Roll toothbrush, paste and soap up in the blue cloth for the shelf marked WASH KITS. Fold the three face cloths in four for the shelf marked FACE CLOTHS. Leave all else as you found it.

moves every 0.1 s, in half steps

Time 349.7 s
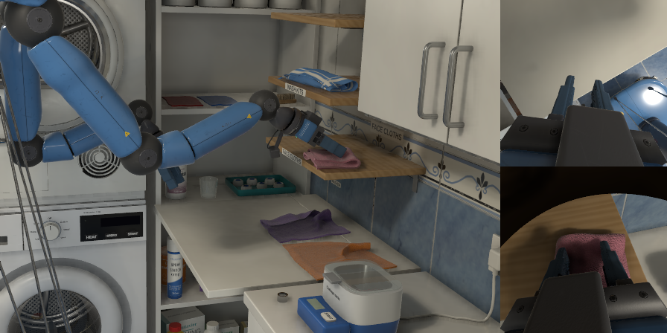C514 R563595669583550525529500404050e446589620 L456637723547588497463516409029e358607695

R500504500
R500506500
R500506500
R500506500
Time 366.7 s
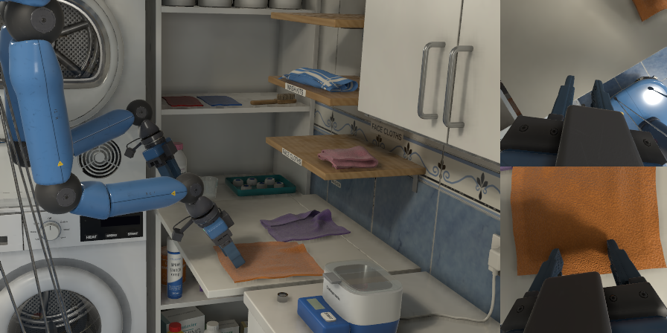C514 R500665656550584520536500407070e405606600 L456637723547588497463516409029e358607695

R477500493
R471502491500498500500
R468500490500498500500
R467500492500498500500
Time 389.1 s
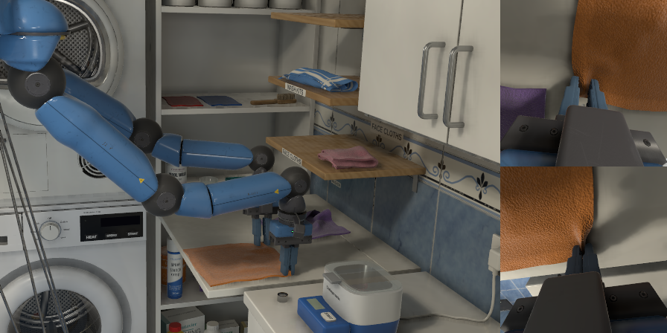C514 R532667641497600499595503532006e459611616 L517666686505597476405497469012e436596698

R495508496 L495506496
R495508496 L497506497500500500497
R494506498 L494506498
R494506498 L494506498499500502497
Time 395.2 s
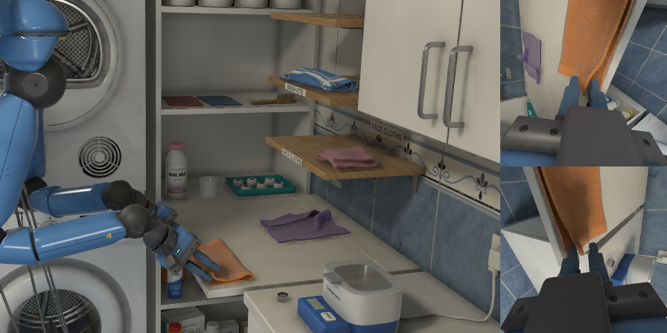C514 R488661623574562528558421522019e367632588 L470661672574562526443579476017e358638697

R494480486507510513507 L483484507497498503505
R502480488507514517500 L488484511492496506500
R504482489510514520503 L491484516491492510507
R501482490512516523500 L490486518490492512500
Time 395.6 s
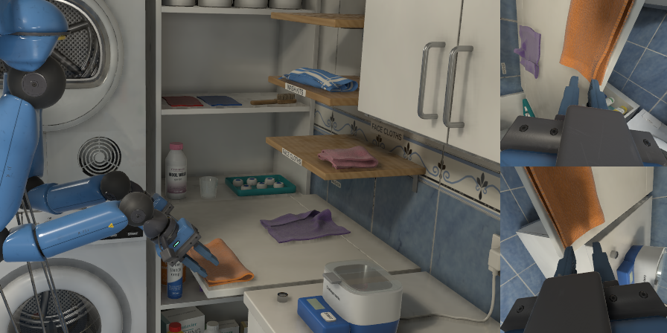C514 R486656620568569526569428511028e370633590 L466657675571566525441575470017e357638698

R499482489510516522503 L490484520488492511510
R499482489510516522500 L488484524488490511500
R500482492512516523503 L486484525488492511511
R500484492510514520500 L485486527491492510500
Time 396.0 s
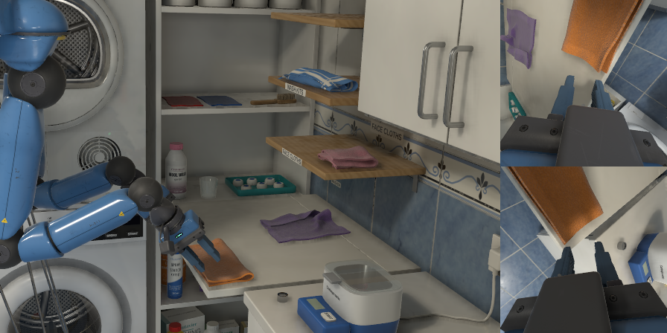C514 R486652617559577524580440496034e378636592 L463654680563574523437567460029e358638697

R500486492509512518500 L488488526491492510500
R500488494508510515500 L490492520493494508500
R501492496505508510500 L494494513496496505500
L498496506497498501500
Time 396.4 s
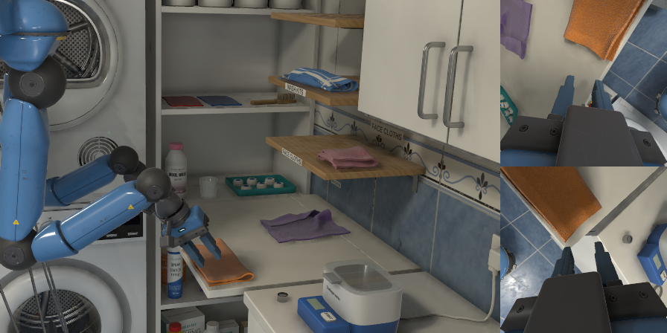C514 R486649616552582525585449486034e385637594 L461652684558578522435561455029e358638696

L499498502
hold
hold
R500498506499504502500 L498498506498498499500
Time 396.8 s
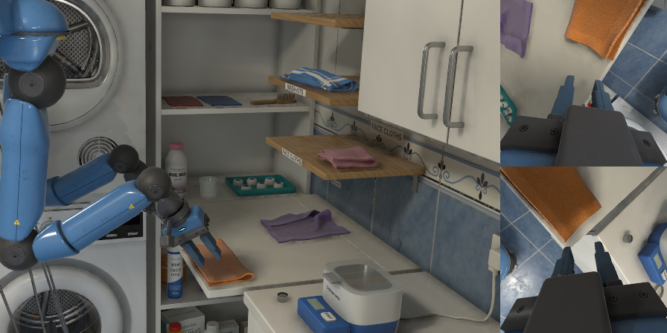C514 R486649616552582524586450485034e385637594 L461652684558579522435560453029e358638696

R501498511500508506503 L498496512496498501500
R501498517500514508500 L498494520493496502500
R502498526499518510500 L495492528489494501500
R502496532500522513500 L494488532487492500500
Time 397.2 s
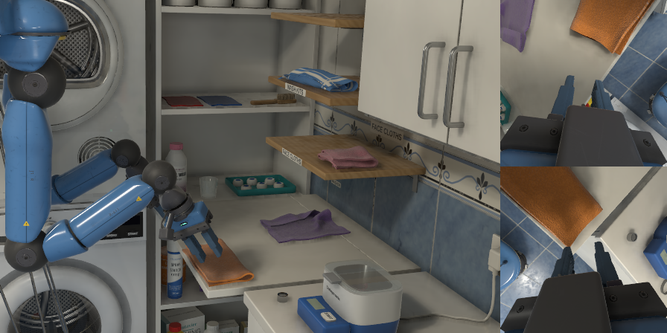C514 R487649621549585518586456475037e389637593 L460650689557580518437557447029e358638697

R499496535500524515500 L495488534487490500500
R498500539499524516500 L497490535487490500500
R498500541500524515500 L495490534487492500500
R498500541500524515500 L495490534485492500500
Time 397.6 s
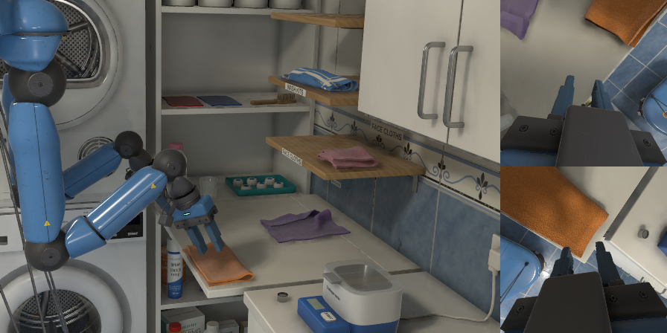C514 R487649629541591509585466459037e399638596 L460648697555582514440551438029e357638696

R497500543500522515500 L497490535485492502500
R494500544502522515503 L497492535487492502500
R494500544502524515500 L497494535487492500500
R494500544500524515500 L498494533487490500500
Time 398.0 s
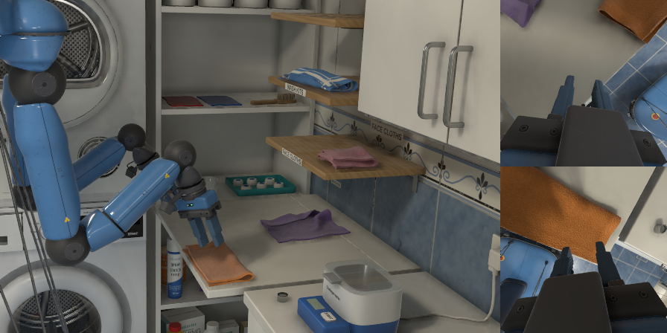C514 R486649639532595503579475444037e409637602 L459646705554584508444543429029e359638696

R495502536500518513500 L499494531487492500500
R498504520500510506500 L500496521
L500498506497498501500
hold
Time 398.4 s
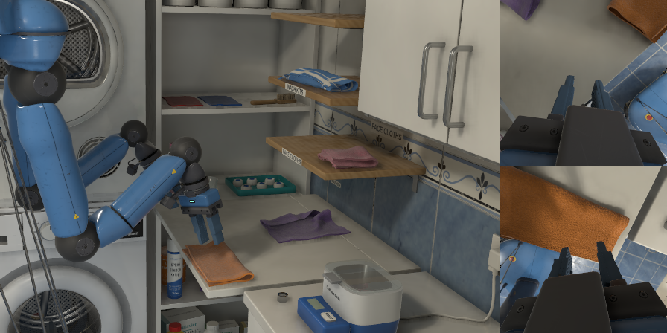C514 R485649643528596501576478439040e413636605 L459645708553585506446539425029e361638696

hold
hold
hold
R497500510502502501500 L498500506500498500500
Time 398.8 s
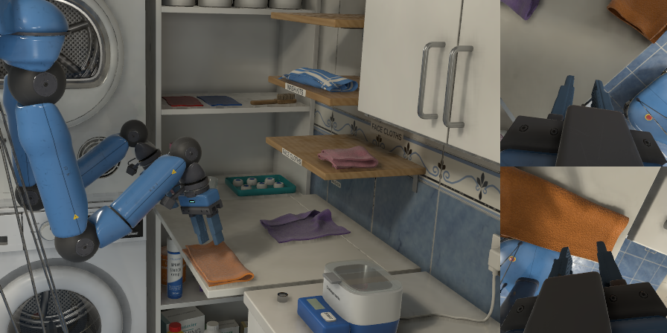C514 R485649643528596501576478438040e413636605 L459645708553585506446539425029e361638696

R494500519504508501500 L498500512498496499500
R492502531504514499500 L500498519494494500500
R491502541506518500500 L500498525491492501500
R490504551508522500500 L501498530489490501500
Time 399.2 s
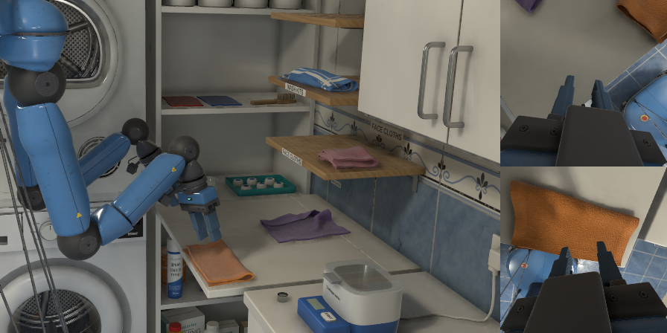C514 R484650651528596502568481429040e414636607 L459645713552585504450534420029e362638697

R490508558508524500500 L502498534487490500500
R490512560508524500500 L500498534489490503500
R491512560510524501500 L499498531489490503500
R491514560508524500500 L501498532489490501500
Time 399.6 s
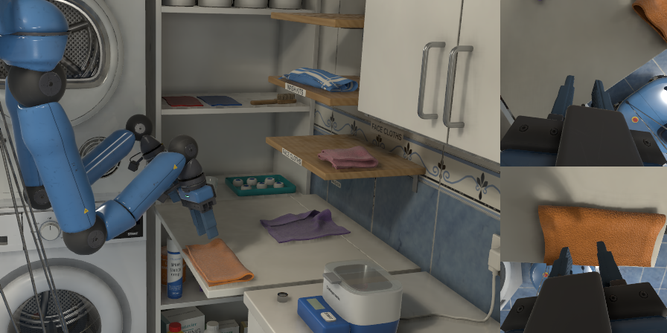C514 R482652664528596502553486417040e415634612 L459645720551586500456526414029e365638698

R491516560504524501500 L500498534489490501500
R494518559501522503500 L501498532489490501500
R495518555501520503500 L502498528489492501500
R496516541501514503500 L500498521493494502500
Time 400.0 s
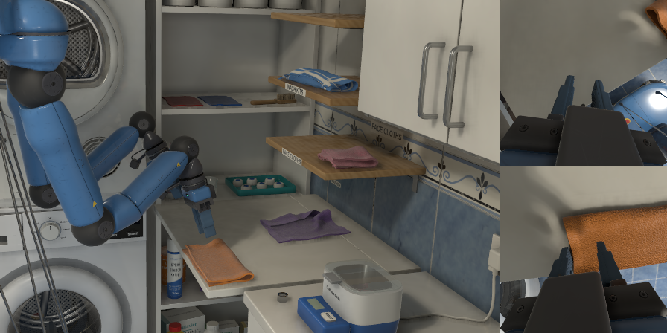C514 R481656676527596499539488409040e418632620 L460645727550586497462519409029e369637700

R498512527499508502500 L500498513496496501500
R500504513500504500500 L501498504498498499500
R499500504 L499500502500498500500
hold
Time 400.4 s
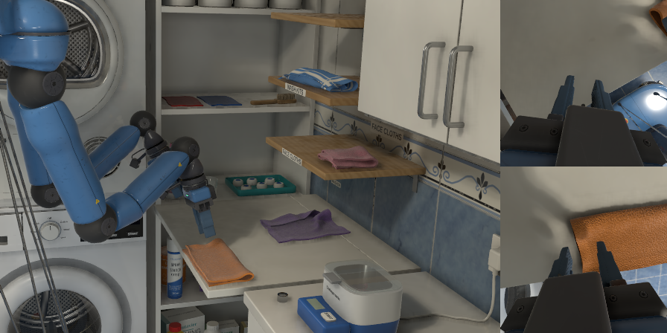C514 R481657679527596498537488408040e419631622 L460644728550587496463517409029e370637701

hold
R501504498
R501510496
R501518496
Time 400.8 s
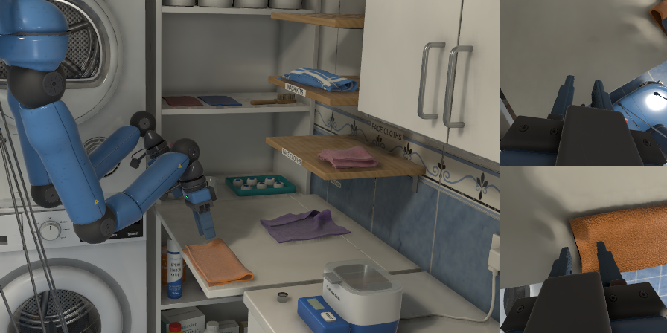C514 R481658679527596498537488408040e419631622 L460644728550587497464517409029e370637701

R501522496
R501520496
R501512498
R500506500
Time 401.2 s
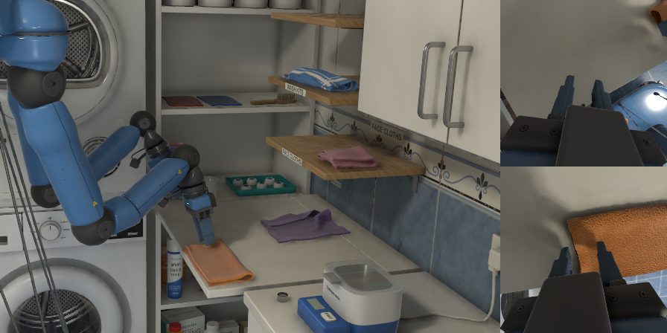C514 R481662678527596498537488408040e418632621 L460644728550587497464518409029e370637701

R500502500
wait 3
R500502500
R500504500
R500508500
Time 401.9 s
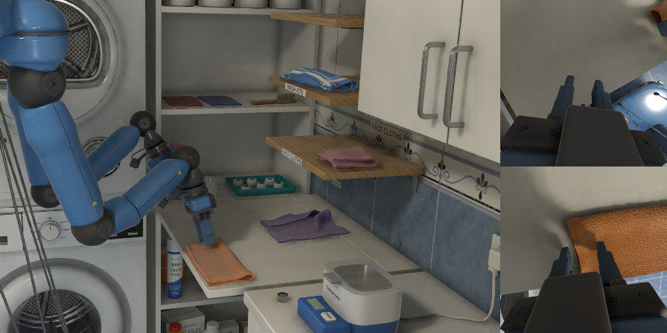C514 R481663678527596498537488408040e418632620 L460644728550587497464518409029e370637701

R500510500
R500510500
R500510500
R500510500
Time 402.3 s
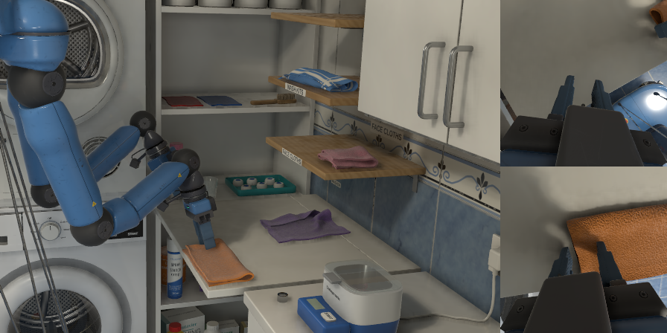C514 R481665678527596498537488408040e418632620 L460644728550587497464518409029e370637701

R498508499
R498506499
hold
hold
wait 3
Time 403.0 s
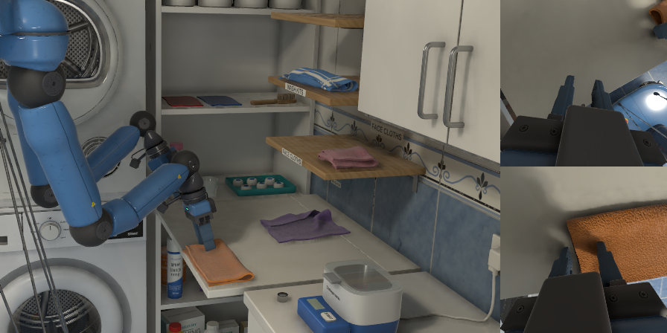C514 R481666678527596498537488408040e417632620 L460644728550587497464518409029e370637701

hold
hold
R500502500
R500502500500500500495
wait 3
R500504500500500500494
